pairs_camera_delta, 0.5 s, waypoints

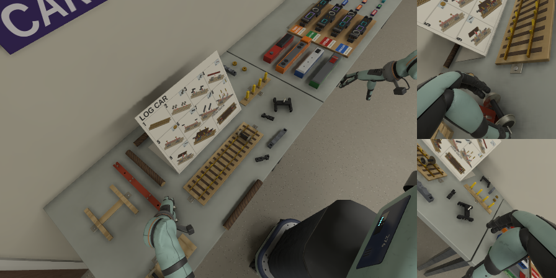R 540 -175 826, 4 50 87, -76 -55 35, 81, tips 13 -10 103, 18 89 104, 3 90 105. L -130 267 805, 5 54 84, 23 81 -54, 61, tips 13 -2 105, 20 -76 106, 5 -76 105. Base. Camera 1711, -4 -49 -87

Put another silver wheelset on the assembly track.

R: position x=+0 y=+0 z=+0 rotation rx=+0.0 ry=-0.1 rz=+0.0 | L: position x=+0 y=+3 z=+5 rotation rx=+0.0 ry=-0.1 rz=+0.0 grip=-8 thumb thumb_x=+0 thumb_y=-4 thumb_z=+0 index index_x=+0 index_y=+5 index_z=+0 middle middle_x=+0 middle_y=+6 middle_z=+0 | base forward=+0 left=+0 turn_left=+0.0
